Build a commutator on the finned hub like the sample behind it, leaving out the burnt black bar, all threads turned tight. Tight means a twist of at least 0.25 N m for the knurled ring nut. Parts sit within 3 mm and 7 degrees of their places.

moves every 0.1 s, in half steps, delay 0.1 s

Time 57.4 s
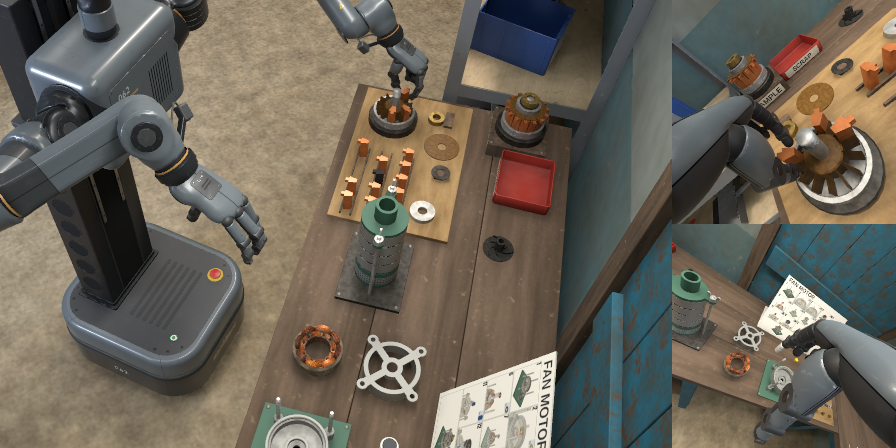C553 R471741428499600500592501460096t517487622i529606623m506607625r482607621e369732415 L563814592502600497406503535015t516476624i525433625m506456567r487458559e467730644

Lm500500506r500501505
Lr500501505
Lr500501504
hold
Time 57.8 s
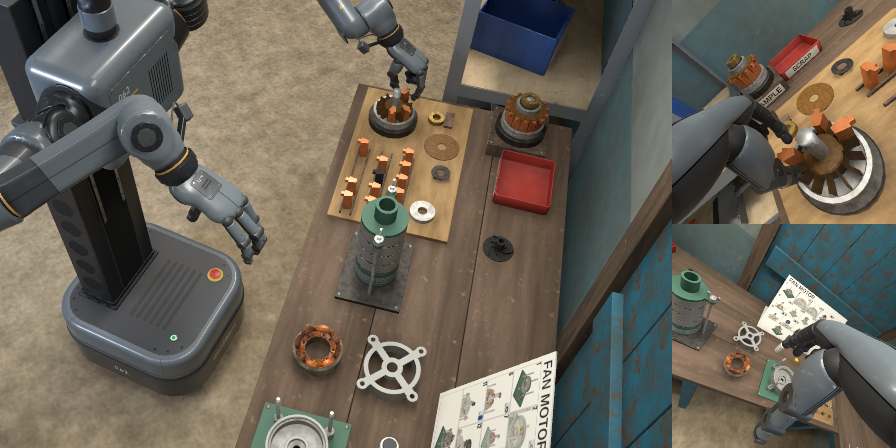C553 R471741428499600500592501460096t517487622i529606623m506607625r482607621e369732415 L563814592502600497406503535017t517477623i526430625m506456574r487459565e467730644

L500494500m500500501
L500478500
L500460497
L498444481502510499500
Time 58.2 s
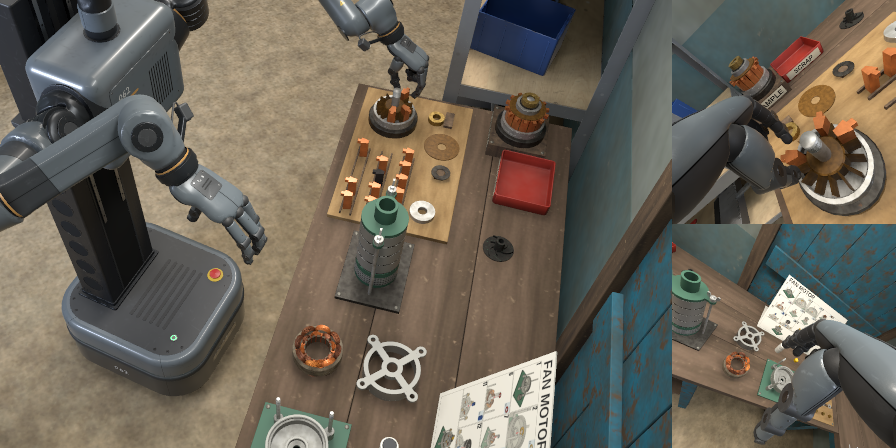C553 R471741428499600500592501460096t517487622i529606624m506607625r482607621e369732415 L563812592502600497406503535017t517477623i526430625m506456575r487460566e466730644

L497436461504524499500
L496454434507538497500
L496480408509548492500
L496496396509552492500e546488468
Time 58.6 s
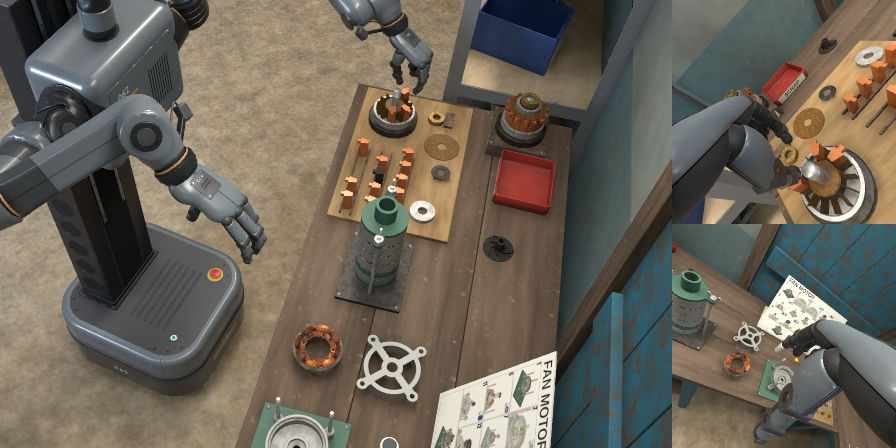C553 R471741428499600500592500460096t517487622i529606623m506607625r482607621e369732415 L562800581504600500416503554017t517477623i526430625m506456575r487460567e466729644

L496498396508554491500e551488462
L494496397507554489500
L491502399505552491500
L494500397504550489500
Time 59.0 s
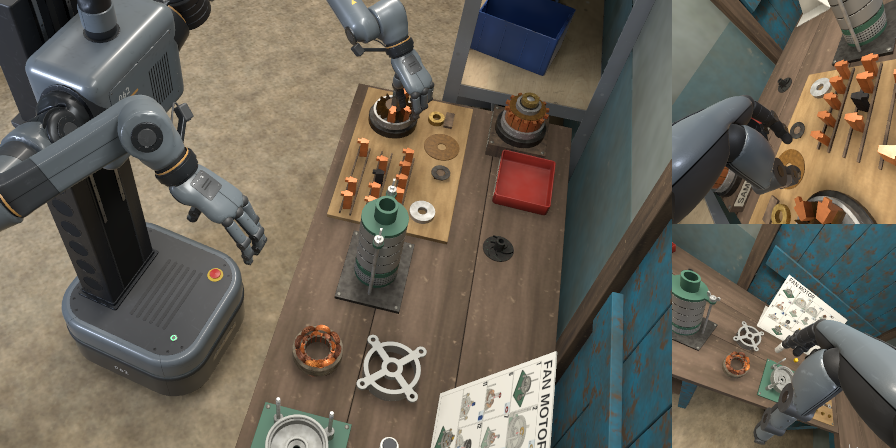C553 R471741427499600500592501460096t517487622i529606623m506607625r482607621e369731415 L561800559512599503444504583017t517477623i526430625m506456575r487460567e477727636

L495504398504550489500
L494514400503552488500
L493524405501554489500
L496540424501548489500
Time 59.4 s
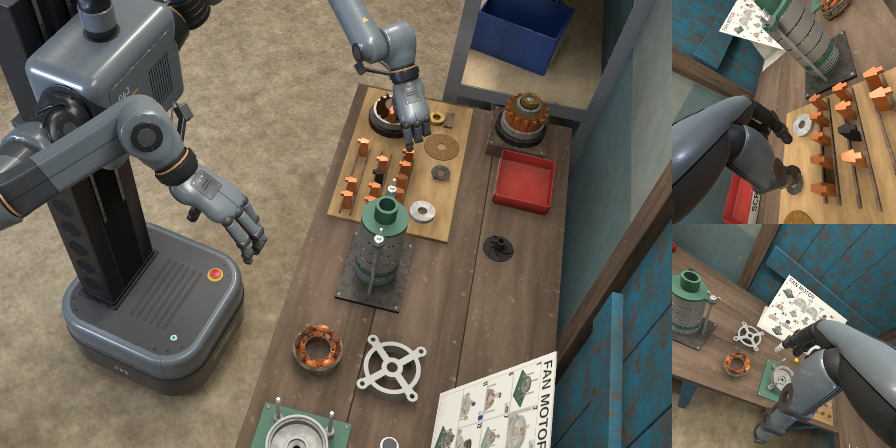C553 R471741428499600500592501460096t517487622i529606623m506607625r482607621e369731415 L559802536521598499480505598017t517477623i526430625m506456575r487460567e488728625

L497552446500538490500e534528460
Re503504497 L499550473498522494500e521522475
L499538493
L500520500
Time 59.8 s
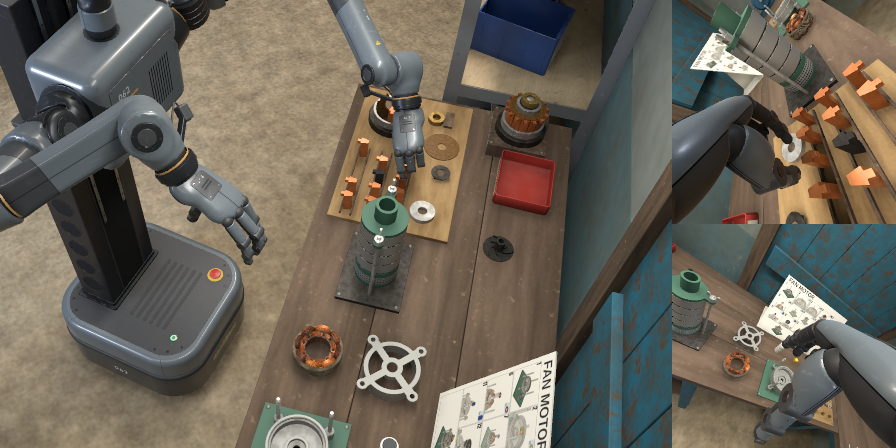C553 R471741427499600500592501460096t517487622i529606623m506607625r482607621e369732415 L559812526525597494503505600017t517477623i526430625m506456575r487460567e496733616

hold
hold
hold
L499516498t500495500i499506500
L497530497500502500500
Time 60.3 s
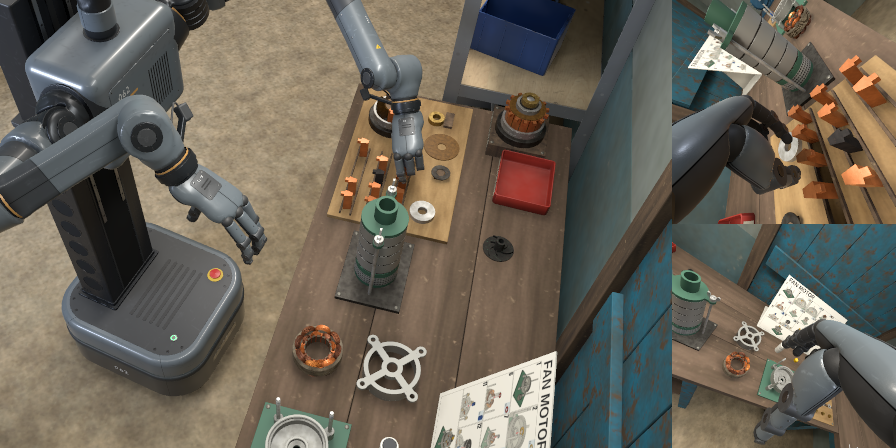C553 R471741428499600500592501460096t517487622i529606623m506607625r482607621e369732415 L559814526525597494503506600017t517477623i526430625m506456575r487460567e496735616

L499530498i499506500
L500522500t500496500i499507500
Lt500497500i499506500
Lt500496500i499507499
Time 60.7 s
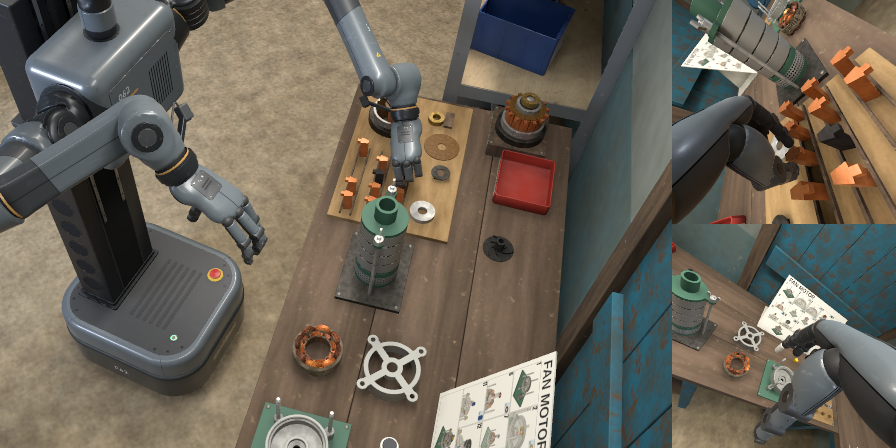C553 R471741428499600500592501460096t517487622i529606623m506607625r482607621e369732415 L559820526525597493504506600009t517472623i525437625m506456575r487460567e497737615

L500500500t500496500i499507499
Lt500496500i499506500
Lt500498499i500502499
Lt501494498i500505497m500500498r500500498
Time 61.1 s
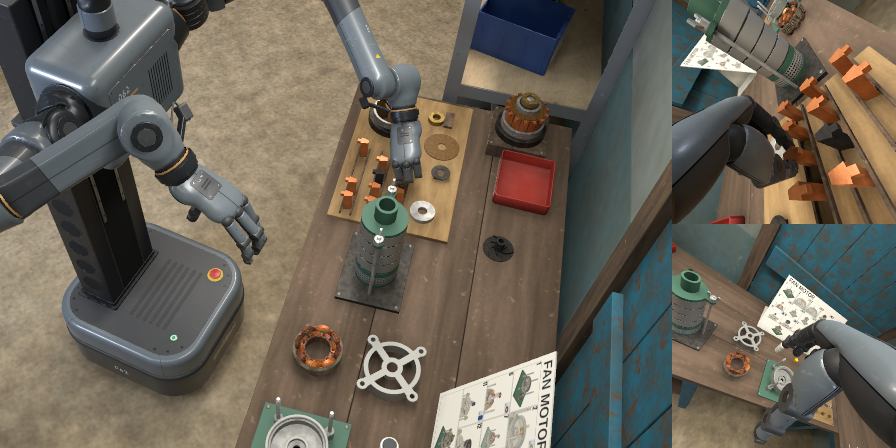C553 R471741428499600500592501460096t517487622i529606624m506607625r482607621e369732415 L559820525525597493504506600003t517469624i524444626m506456575r487460567e497738615

Lt501492497i499507496m500500497r500500497
hold
L500496500t501492498i499508497m500500497r500500497
L498478501m500500497r500500497
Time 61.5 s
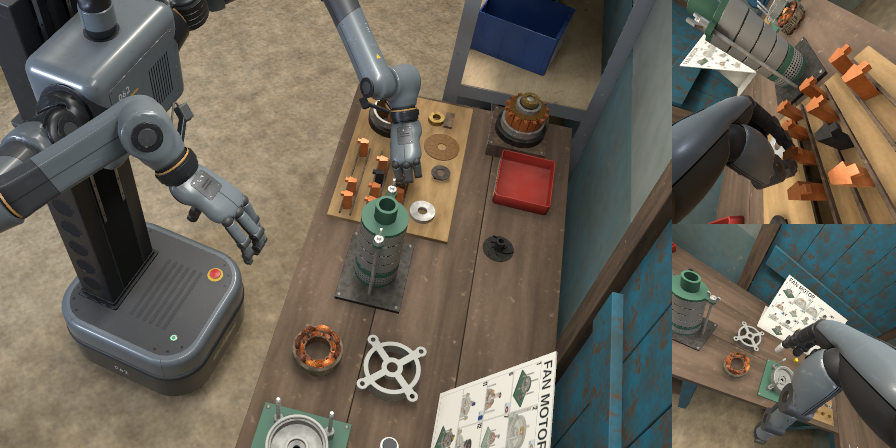C553 R471741428499600500592501460096t517487622i529606624m506607625r482607621e369732415 L559820525525597493504506600002t516468623i524444624m506456572r487460564e497738615

L500458500i499509497m500500497
L500432500t502492498m500500497r500500497
L500414503m500500497e484464513
L496404514m500500497r500500497e479462519
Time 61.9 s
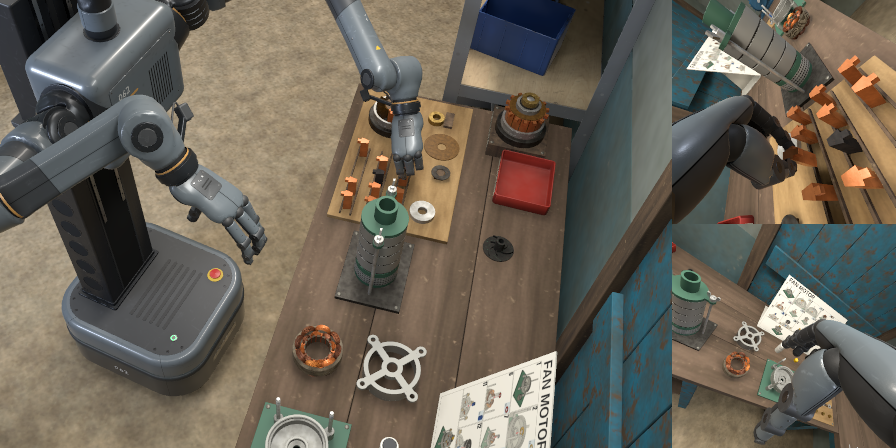C553 R471741428499600500592501460096t517487622i529606623m506607625r482607621e369732415 L559812526525597493504506600001t516468623i524444625m506456569r487459561e496735617

L493406529498502501500e473470530
L488430558m500500497r500499498
L482460583500504503500
L479484599500504503500
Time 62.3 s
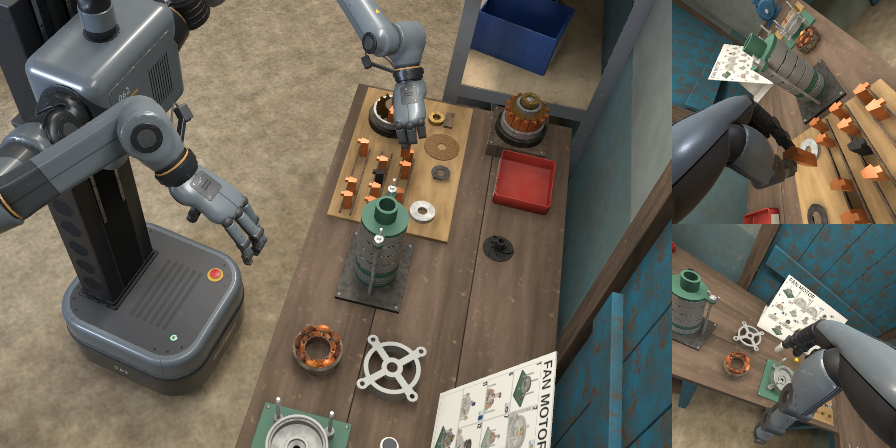C553 R471741427499600500592501460096t517487622i529606623m506607625r482607621e369732415 L557793532525596493505506600001t516468623i524444625m506456566r487459558e490728623

L479496604m500499499r500499499
L479502604498502501500
L479502604498504501500
L479502604500504503500
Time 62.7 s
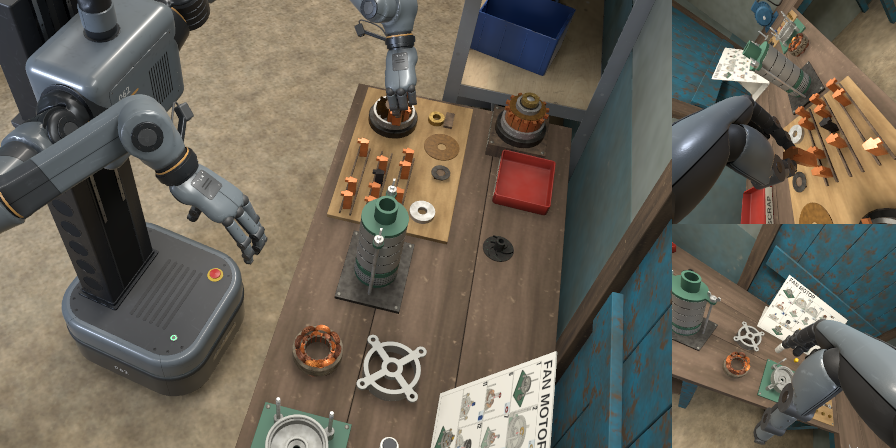C553 R471741428499600500592501460096t517487622i529606623m506607625r482607621e369732415 L553791554525597491507507599002t516468623i524444625m506455564r487458557e477728636

L479502604500502503500
L479504604500502503500
L481510597500504503500
L485534571
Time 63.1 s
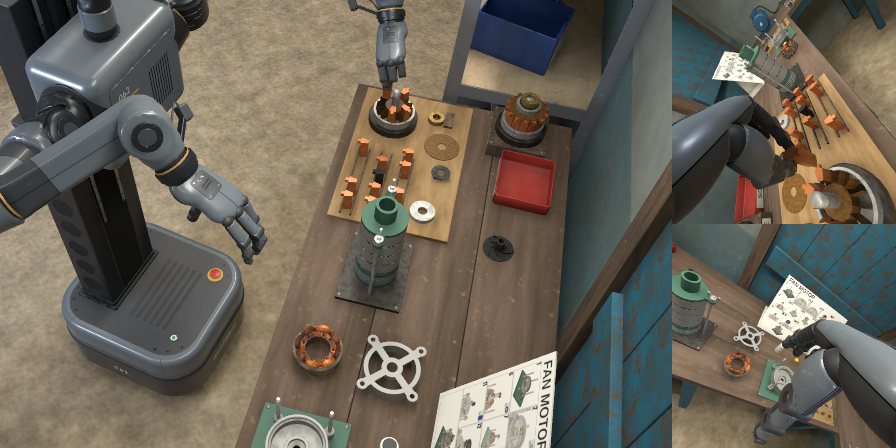C553 R471741428499600500592501460096t517487622i529606624m506607625r482607621e369732415 L549792577523597490509508599002t516468623i524444625m506455564r487458557e465727644

L491558540
L497558518
L499542506
L500520500
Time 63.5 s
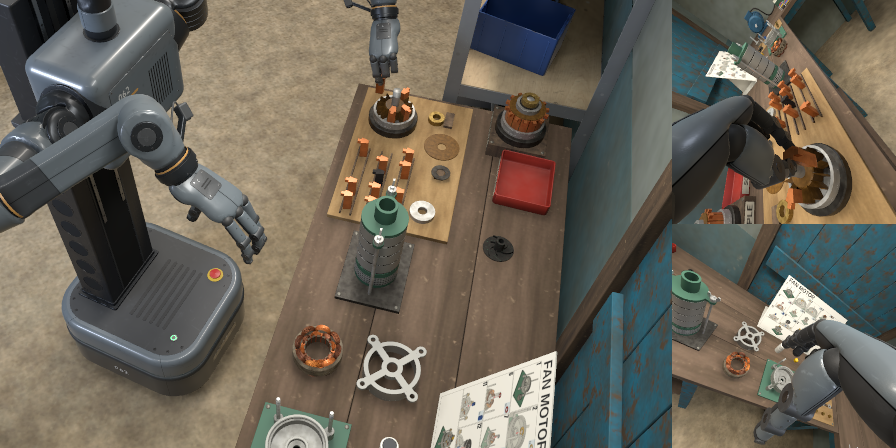C553 R471741428499600500592501460096t517487622i529606623m506607625r482607621e369732415 L546802588522597489510509599002t516468623i524444625m506455564r487458557e463728645

hold
hold
hold
L501502502500500503500t503492498r500499500
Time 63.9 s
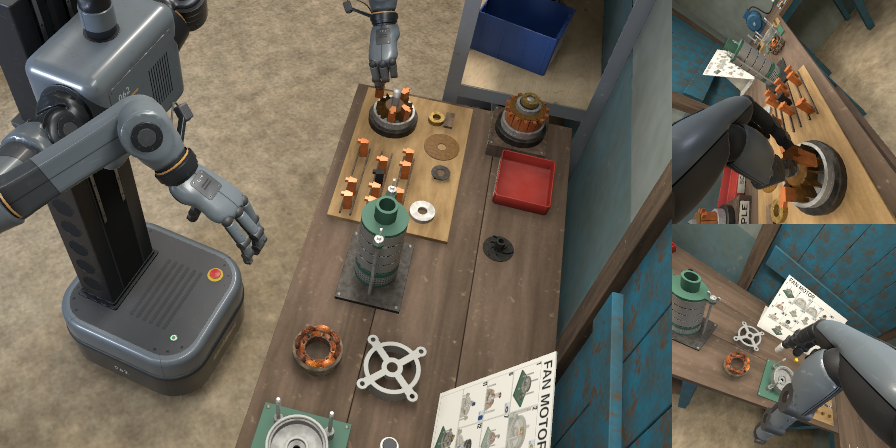C553 R471741428499600500592501460096t517487622i529606623m506607625r482607621e369732415 L547804588522597489510508599002t516468623i524444625m506455564r487458557e464728645

L503506503498502504500
L501512502
L503516497
L506514495
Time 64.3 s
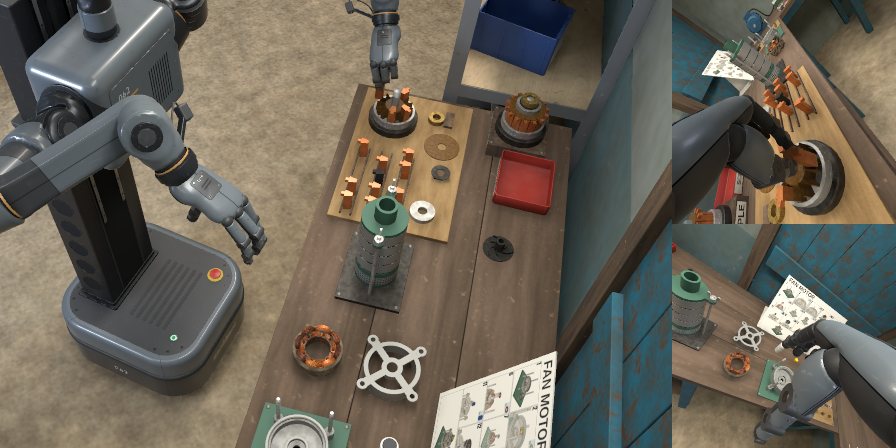C553 R471741428499600500592501460096t517487622i529606624m506607625r482607621e369732415 L547806588520597488511509599002t517468623i524444625m506455564r486457557e466729644

L509512495
L507512497
L504514499
L502518499
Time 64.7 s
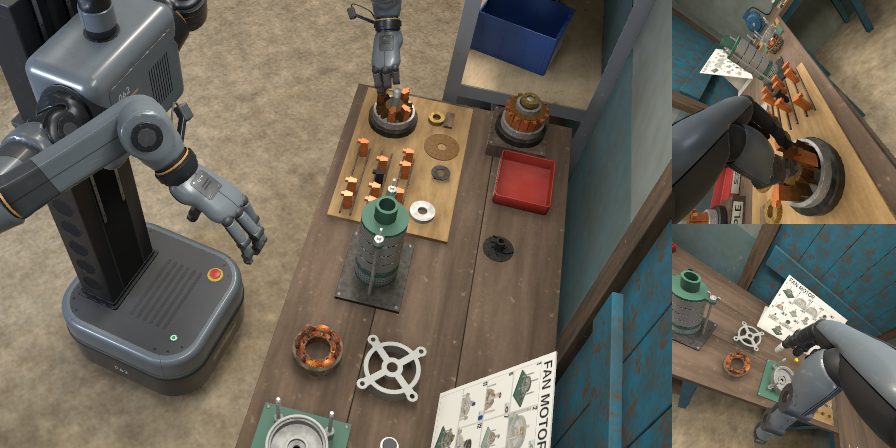C553 R471741428499600500592501460096t517487622i529606623m506607625r482607621e369732415 L548809587520597488511510599002t517468623i524444625m506455564r486457557e468730643

L500520500
L498516501
L498510501
hold
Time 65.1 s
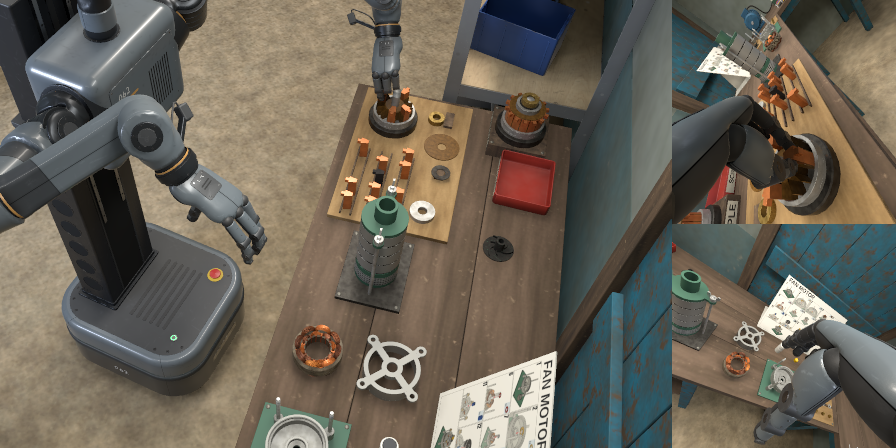C553 R471741428499600500592501460096t517487622i529606623m506607625r482607621e369732415 L549813587521597488511509599002t517468623i524444625m506455564r486457557e470731643

L500500500
hold
hold
Lt501496499i499505498
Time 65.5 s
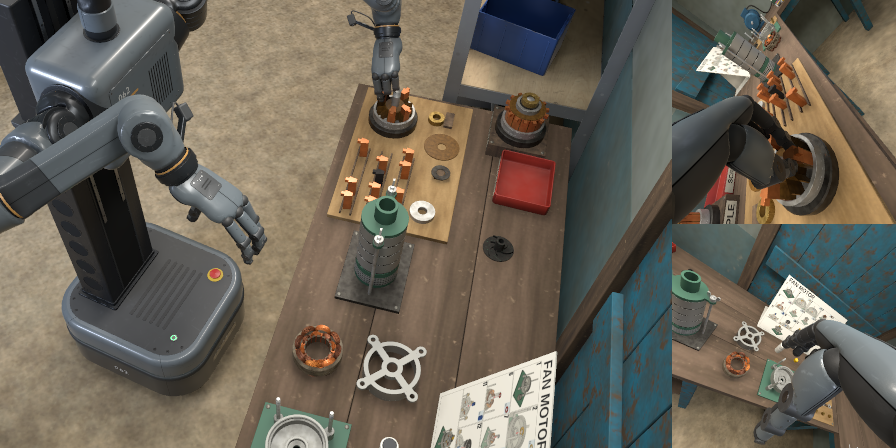C553 R471741428499600500592501460096t517487622i529606624m506607625r482607621e369732415 L549814587521597488511509599002t517468623i524444625m506455564r486457557e470731643

Lt500501500i500501500
Li500499500
Lt500502500i500498500
Lt500502500i500498500
Lt500503500i500497500
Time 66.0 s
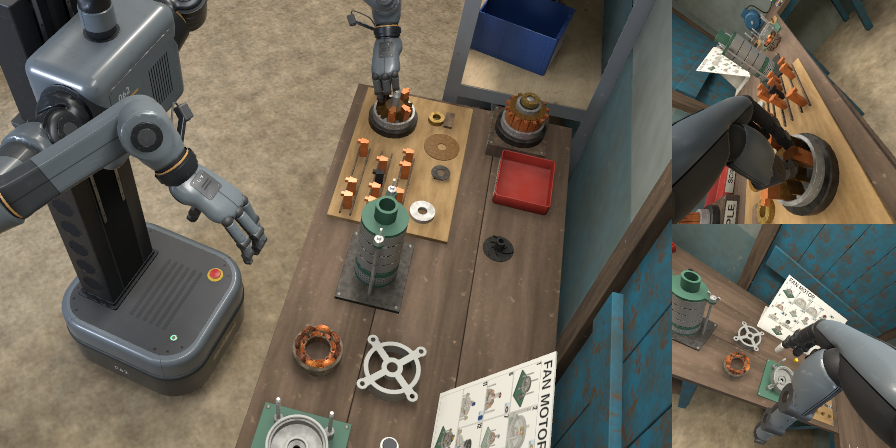C553 R471741428499600500592501460096t517487622i529606623m506607625r482607621e369732415 L549814587521597488511509599005t516470623i524443625m506455564r486457557e470731643

Lt500508500i501489500m500501504r500502504
Li501489500m500500506r500502506
Lt501504500m500500506r500503507
Lm500500506r500501505
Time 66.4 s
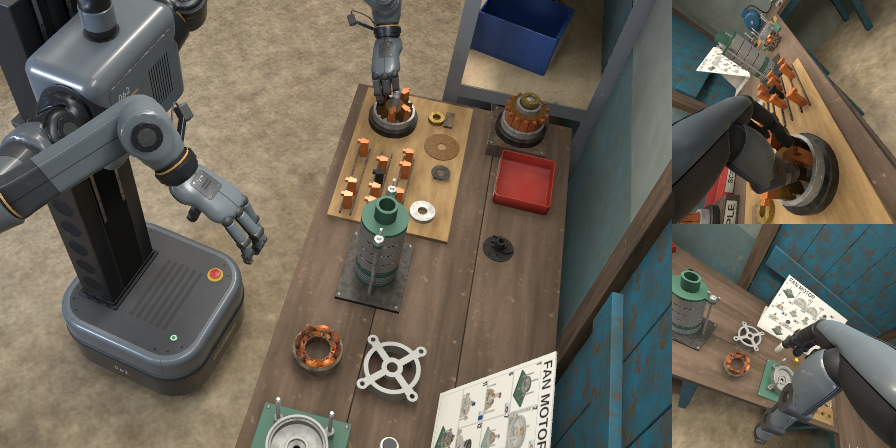C553 R471741428499600500592501460096t517487622i529606623m506607625r482607621e369732415 L549814587521597488511509599015t516476623i525434625m506456567r487459560e470731643

Lm500500505r500501504
Lm500501504r500500503
L500498500
hold
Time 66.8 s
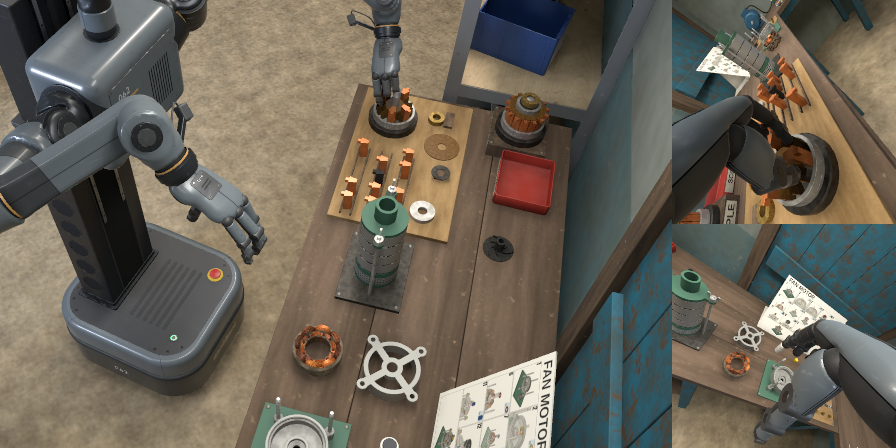C553 R471741428499600500592501460096t517487622i529606624m506607625r482607621e369732415 L549814587521597488511509599017t517477623i526431625m506456574r487460566e470731643

L500486500m500500501
L500470500
L498452488
L497438467502498499500
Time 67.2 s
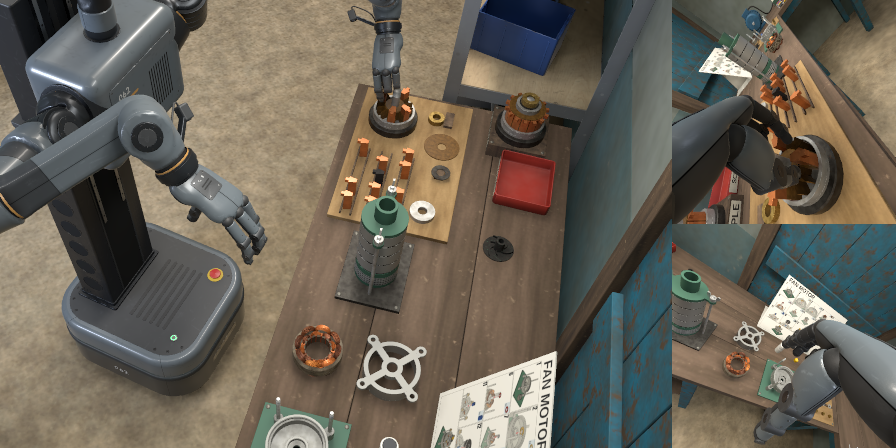C553 R471741428499600500592501460096t517487622i529606624m506607625r482607621e369732415 L549809587521597488511509599017t517477623i526431625m506456575r487460567e469730643

L495446443
L494470415502498499500
L493492398502496499500
L492500394e534496478
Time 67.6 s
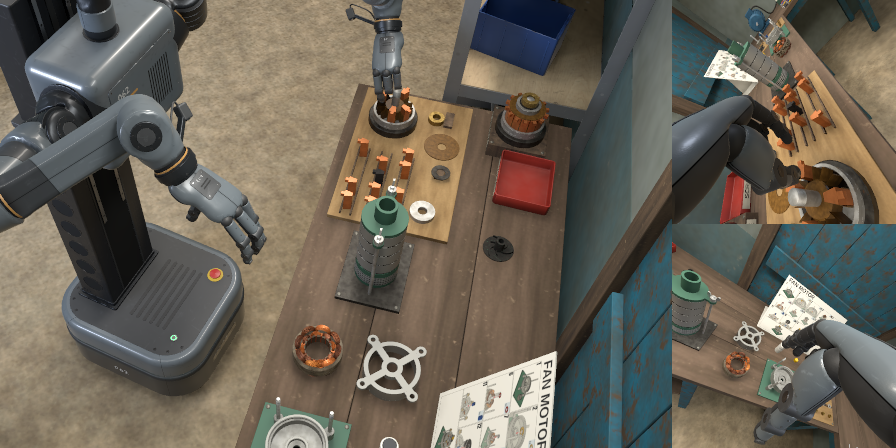C553 R471741428499600500592500460096t517487622i529606623m506607625r482607621e369732415 L547800573522597490509508599017t517477623i526431625m506456575r487460567e468729643

L492500394500496497500
L492498394
L490500395500496497500
L492500394
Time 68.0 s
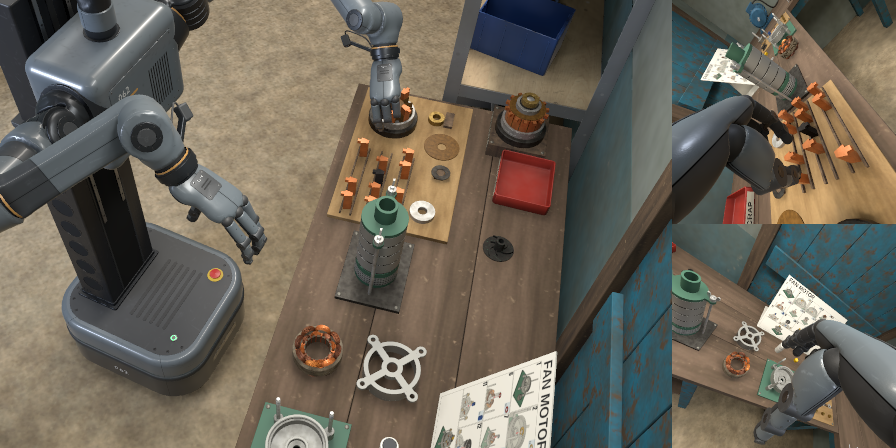C553 R471741428499600500592500460096t517487622i529606623m506607625r482607621e369732415 L546800549523597492507507600017t517477623i526431625m506456575r487460567e476729637

L493508395500496497500e551496449
L491518397500496497500
L491530409500498497500
L493548431502498499500
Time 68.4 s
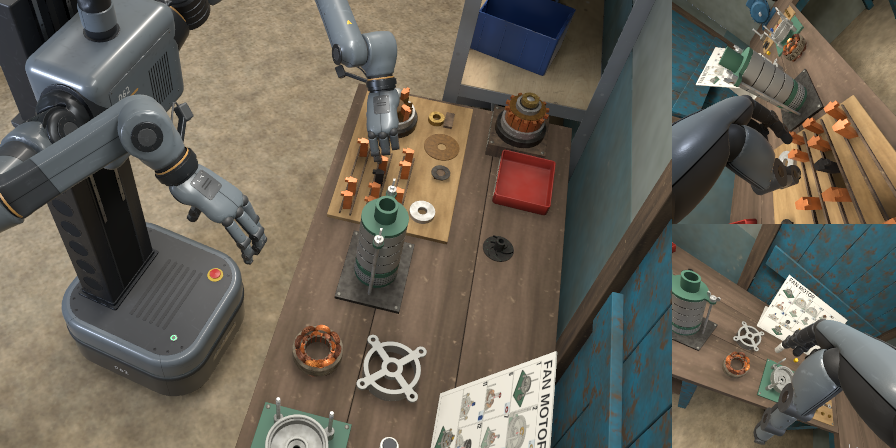C553 R471741428499600500592501460096t517487622i529606624m506607625r482607621e369732415 L543803527524597493504506600017t517477623i526431625m506456575r487460567e487728627

L497554458
L499550483499498498500
L502534499
L500514503
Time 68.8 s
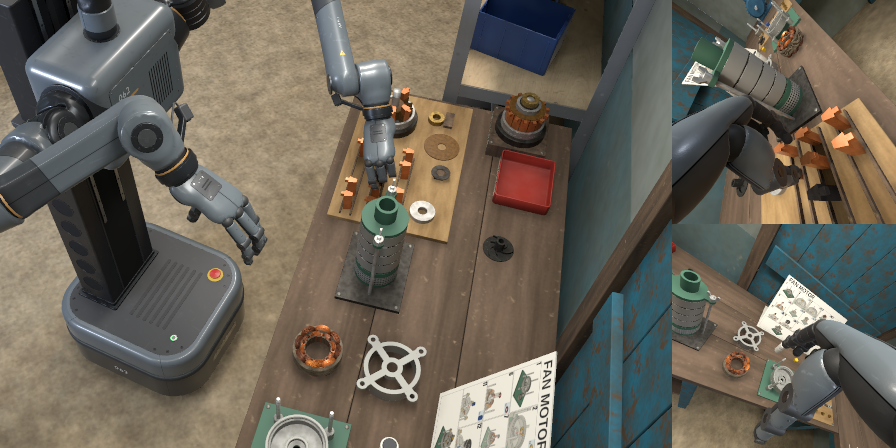C553 R471741427499600500592501460096t517487622i529606623m506607625r482607621e369732415 L543813519525597494503505600017t517477623i526431625m506456575r487460567e494732618

hold
hold
hold
hold
hold
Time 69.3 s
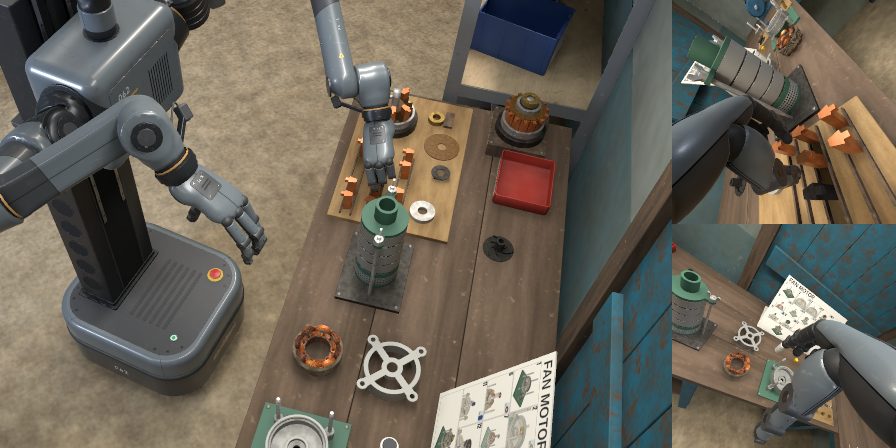C553 R471741428499600500592501460096t517487622i529606624m506607625r482607621e369732415 L543814519525597494503506600017t517477623i526431625m506456575r487460567e494732618

L500502500
hold
hold
hold
L500516500t500496500i500505500
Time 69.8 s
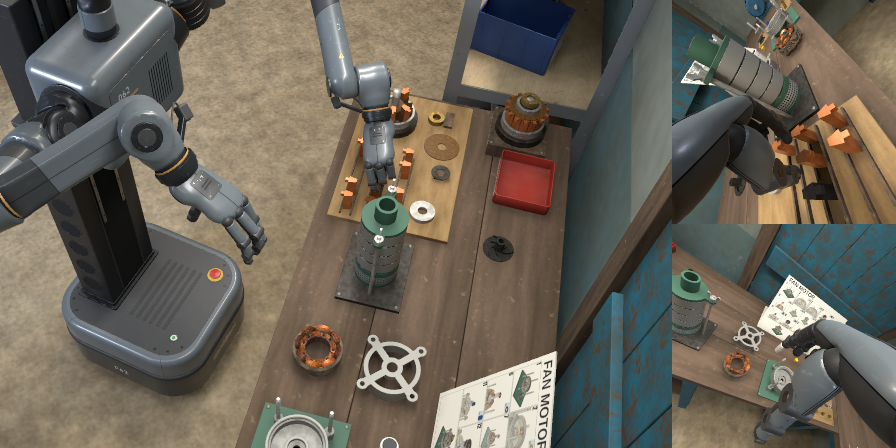C553 R471741428499600500592501460096t517487622i529606624m506607625r482607621e369732415 L543814519525597494503506600017t517477623i526431625m506456575r487460567e494732618

L500530500500502500500
L500532500i500505500
L500522500t500497501i500505500e505502491
L498512501t500497500i500505500
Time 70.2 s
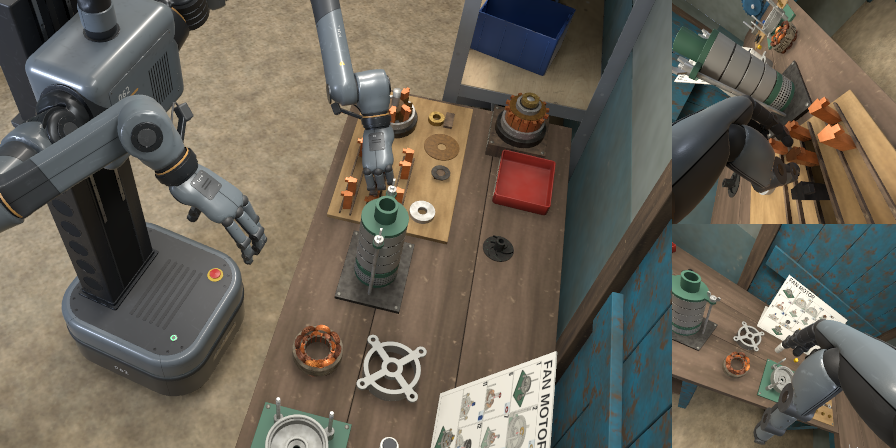C553 R471741428499600500592501460096t517487622i529606623m506607625r482607621e369732415 L543819519525597494504506600011t517473623i525435625m506456575r487460567e495734617

Lt499497500i499505500
Lt499495500i499506500
Li500506500
Lt500496500i499506500
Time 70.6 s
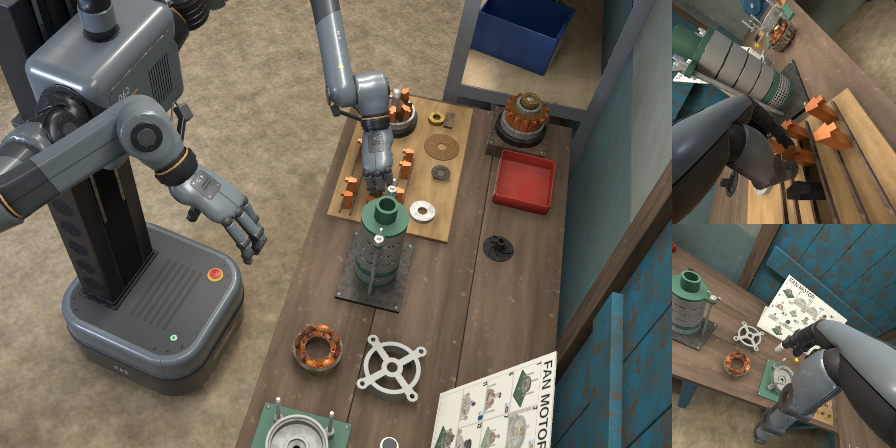C553 R471741428499600500592501460096t517487622i529606624m506607625r482607621e369732415 L543820519525597493504506600004t516469624i525442625m506456575r487460567e496734616

Lt501498499i500503499
Lt501494498i499506497m500500499r500500499
Lt502491497i500508496m500500497r500500497
L500496500
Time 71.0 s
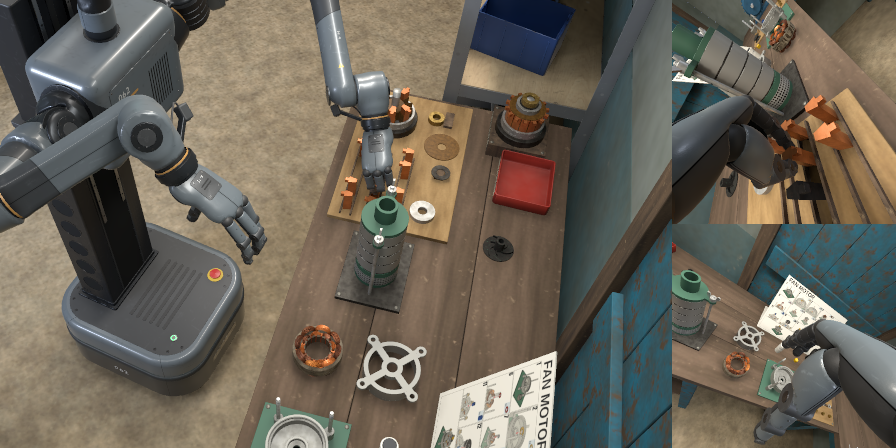C553 R471741428499600500592501460096t517487622i529606624m506607625r482607621e369732415 L543820519525597494504506600002t516469623i524444625m506456575r487460566e496734617

L500480500t501491498i499509497m500500497r500500497
L500458500m500500497r500500497
L501434502m500500497r500500497
L499416506500496500500t502491498m500500497r500500497
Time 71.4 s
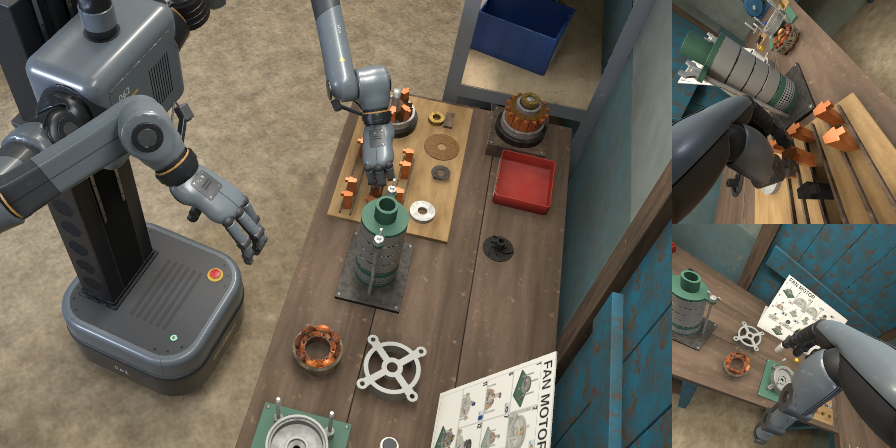C553 R471741428499600500592501460096t517487622i529606624m506607625r482607621e369732415 L543816519525597493504506600001t516468623i524444625m506456571r487460563e495733618

L500414526500480500500t503491498m500500497r500500497
L501426553498464501500m500500497
L503456580498460501500m500500497r500499498
L505482596498462501500
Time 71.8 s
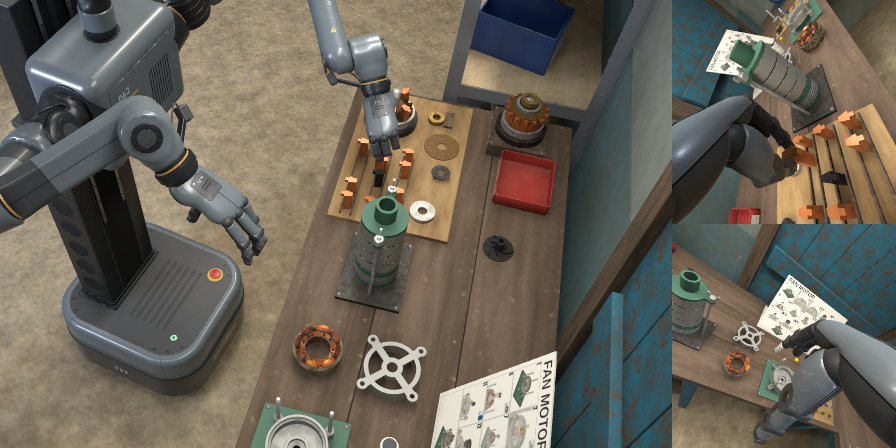C553 R471741427499600500592501460096t517487622i529606623m506607625r482607621e369732415 L543798527526597497486507599001t516467623i524444625m506456567r487460559e488727626

L506498603498462501500m500500497r500499498
L506500603498462501500
L505500602498464501500
L505500602498464501500m500499499r500498499
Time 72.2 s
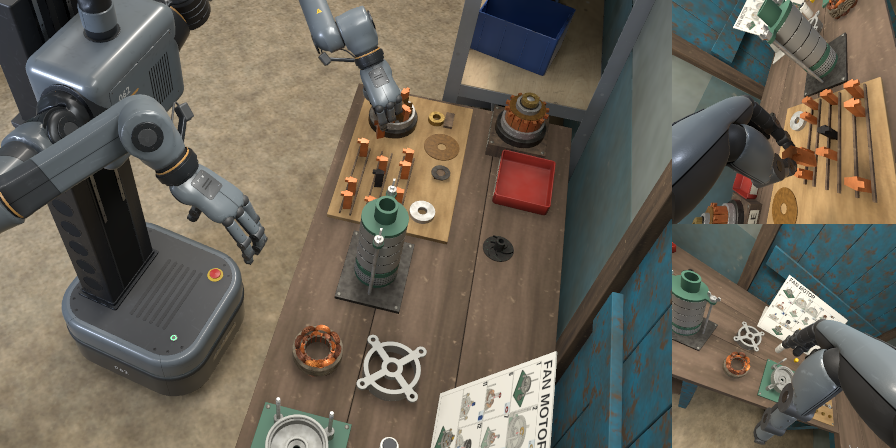C553 R471741428499600500592501460096t517487622i529606623m506607625r482607621e369732415 L545797550525597503458508591001t516467623i524444625m506456564r487459557e474728639

L506500603498464501500
L506502600498464501500
L506514587500468500500
L504526569500476500500
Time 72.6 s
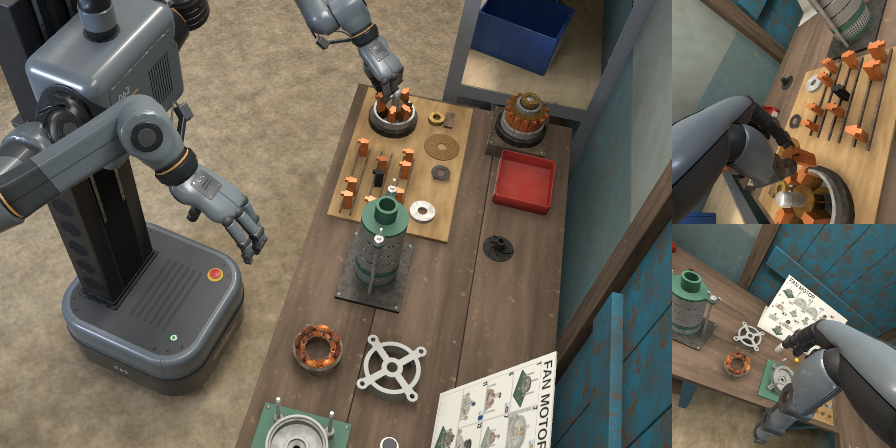C553 R471741428499600500592501460096t517487622i529606624m506607625r482607621e369732415 L546797572523597508436509576002t516467623i524444625m506455563r486457556e459728647

L503532542500486500500
L501530517
L500520503
hold
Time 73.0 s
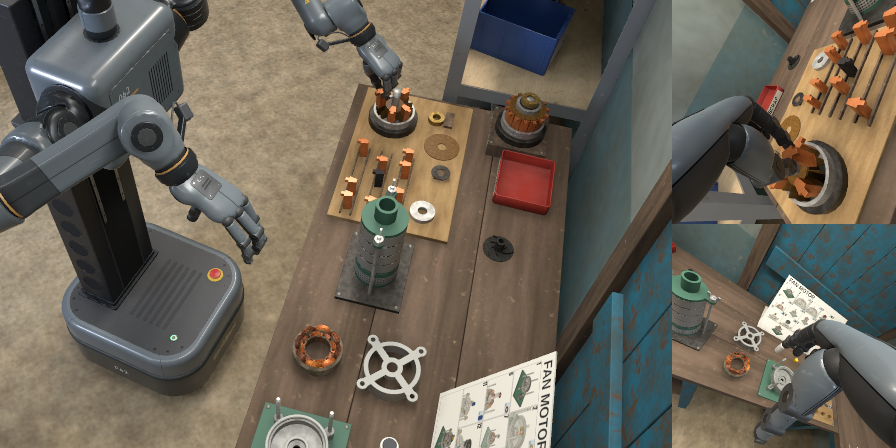C553 R471741428499600500592501460096t517487622i529606623m506607625r482607621e369732415 L547804580522597510429509570002t516467623i524444625m506455563r486457556e455729648

hold
hold
hold
L500502500
L500506500500502500500
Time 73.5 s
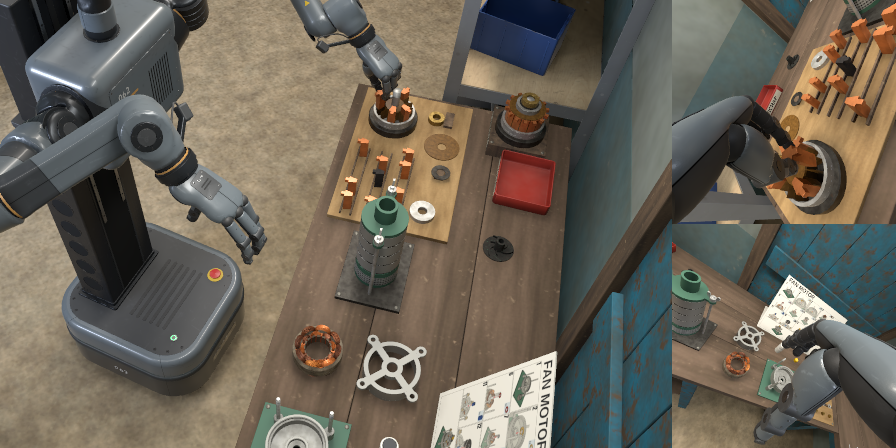C553 R471741428499600500592501460096t517487622i529606623m506607625r482607621e369732415 L547804580522597510429509570002t516467623i524444625m506455563r486457556e456729648

L500512500
L503516500
L507514502
L509512505
